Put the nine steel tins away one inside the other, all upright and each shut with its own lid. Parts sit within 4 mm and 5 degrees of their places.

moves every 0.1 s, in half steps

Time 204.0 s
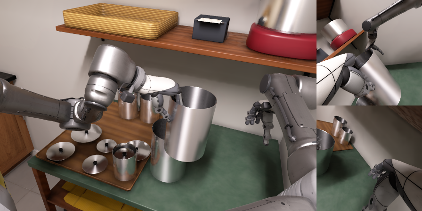C532 R588613399500600500494500600093t510497634i525606636m507605636r488606632e557567293 L515590379526596511411528465000t517456634i525441635m505443636r489437631e433611409

L553528420t501468484
L550538425t501468484
L546552432t501468484e520516463
L536568451t500468484m501512493e496524473
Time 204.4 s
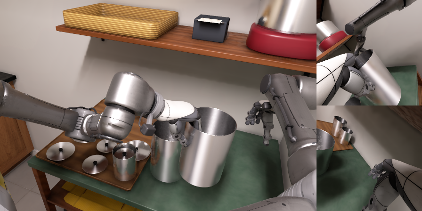C532 R588613398500600500494500600093t510497634i525606636m507605636r488606632e557567293 L526600364526596511411528465000t517456634i525441635m505443636r489437631e442614399

L521584470t500468484e472534483
L507592493t500468484m499511494e449540494
L493596513t500468484m497508496e432540505
L481594527t500468484m498509495e422536512
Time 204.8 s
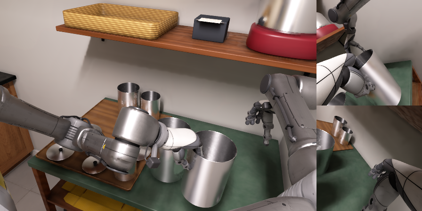C532 R588613398500600500494500600093t510497634i525606636m507605636r488606632e557567293 L528620363526596511411528465000t517456634i525441635m506443636r489437631e434622397

L476592535t500468484m499511494e418530516
L474584537t500468484e425524515
L479572532t500468484m499510494e436518512
L483556525t500468484m499511494e452512508
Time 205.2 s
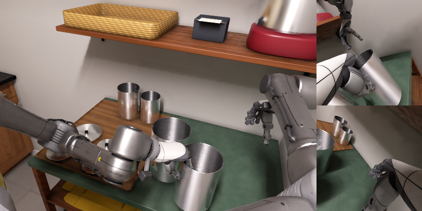C532 R588613399500600500494500600093t510497634i525606636m507605636r488606632e557567293 L524638370526596511411528465000t517456634i525441635m507443635r489437631e419627399

L487536515t500468484
L490518510t500468484
L494504503t500468484
L497498500t500468484m500512493
